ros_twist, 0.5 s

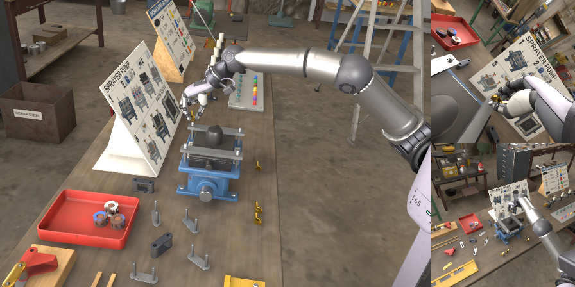R 613 -386 175, 0 0 -100, 95 -32 0, 8, tips 13 29 104, 21 48 105, 6 51 105, -9 36 47. Base. Camera 806 553 677, -23 -82 -52, -97 22 8

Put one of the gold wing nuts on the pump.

twist: {linear: {x: -0.002, y: 0.001, z: -0.009}, angular: {x: 0.00, y: 0.00, z: 0.00}}
gripper: {position: 0.000}
thumb: {thumb_x: 0.000, thumb_y: 0.000, thumb_z: 0.000}
index: {index_x: 0.000, index_y: 0.000, index_z: 0.000}
middle: {middle_x: 0.000, middle_y: 0.000, middle_z: 0.000}
ring: {ring_x: 0.000, ring_y: 0.000, ring_z: 0.000}
cmd_vel: {linear: {x: 0.000, y: 0.000}, angular: {z: 0.000}}
